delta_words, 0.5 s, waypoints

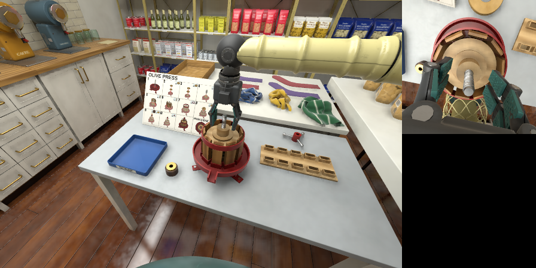R 84 350 490, 0 100 -1, 93 0 -37, 68. Head 11 40. Camera 1353, 0 64 77, 100 0 0

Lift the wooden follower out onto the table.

R down 34 E501500
